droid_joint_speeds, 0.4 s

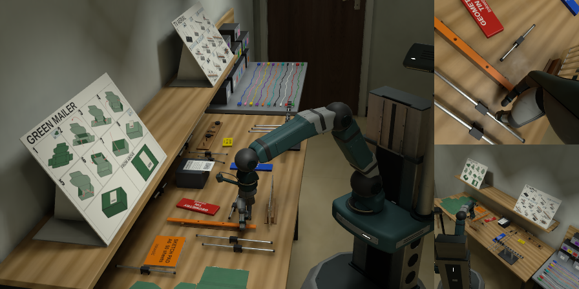R joints 6 20 86 74 130, 593 -41 51, 44 41 -80, -58 -55 -60, 4, tips 15 33 125, 15 61 126, 6 43 74. Torso joints 319. Base. Camera 1300 1064 1025, -44 -77 -45, -85 52 -7

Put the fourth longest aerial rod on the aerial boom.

[-0.04, 0.07, -0.03, -0.04, 0.04, 0.95, 0.000, 0.000, 0.000, 0.000, 0.000, 0.000, 0.000, 0.000, 0.000, 0.000, 0.000, 0.000, 0.000]
